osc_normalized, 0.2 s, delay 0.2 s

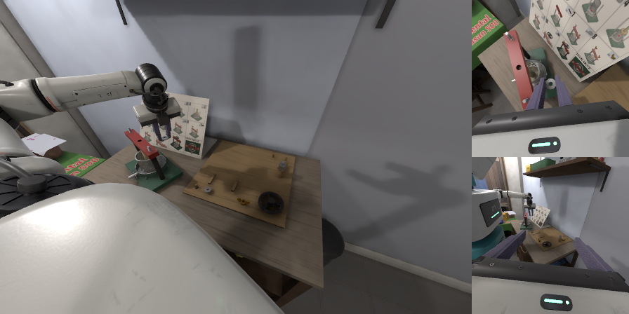R 376 -294 410, 22 96 -18, 97 -23 -7, 128. L 322 632 198, 7 43 -90, 99 -16 0, 25. Base. Head 43 41. Camera 132 57 551, 55 51 -66, 68 -73 0

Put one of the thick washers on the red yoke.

[0.000, 0.000, 0.000, 0.000, 0.000, 0.000, -1.00, -0.135, 0.288, 0.090, -0.012, 0.002, -0.012, 0.68, 0.000, 0.000, 0.000, 0.000, 0.000]
